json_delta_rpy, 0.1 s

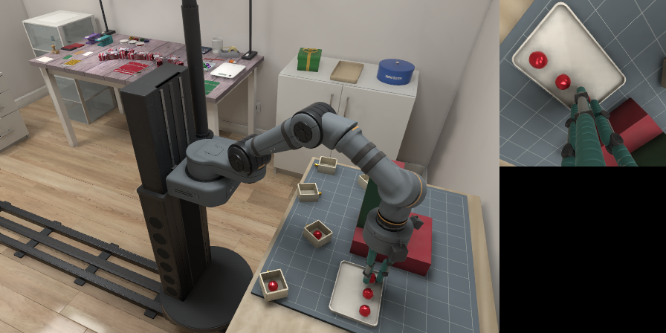R 633 -168 37, 1 1 -100, -100 1 -1, 25. Base. Camera 561 -795 804, -32 73 -61, 92 40 0

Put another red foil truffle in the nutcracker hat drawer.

{"arm": {"position": {"x": -1.8, "y": -0.6, "z": 9.0}, "grip": 0.18}}
